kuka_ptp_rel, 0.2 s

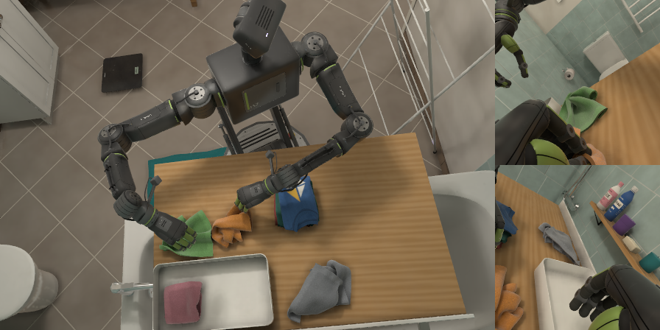R joints 90 93 -72 96 119 -66 -36, 432 -444 1044, 18 13 -98, 78 59 22, 30, tips 15 24 125, 21 69 125, 4 69 125, -13 70 122, -28 72 109. L joints 77 4 -85 88 96 -35 -23, 372 -238 919, -4 -39 -92, 10 91 -40, 0, tips 16 -40 124, 22 -51 126, 3 -48 125, -13 -47 122, -27 -49 109. Torso joints 360. Base. Camera 805 -252 2248, -38 6 -92, 41 90 -11

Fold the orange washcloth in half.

R: GRIP(30.1)
L: PTP_REL {A1 2.98, A2 -0.46, A3 -0.73, A4 0.17, A5 0.98, A6 0.31, A7 2.38}
